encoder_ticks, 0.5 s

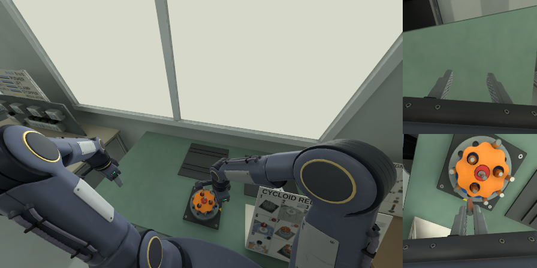R joints -43 40 -5 112 -19 42 115, 344 21 130, 1 0 -100, 87 50 1, 11. L joints 23 7 -27 107 -13 51 -58, 278 500 181, 0 0 -100, 26 97 0, 60. Torso joints 589. Base. Camera 54 23 761, 73 19 -65, 25 -97 0
1556,2503,1991,3323,1833,2528,3353,11,2311,2127,1740,3270,1905,2633,1389,60,589,0,0,2048

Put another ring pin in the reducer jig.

1559,2538,1982,3333,1825,2482,3359,0,2311,2127,1740,3270,1905,2633,1389,60,589,0,0,2048
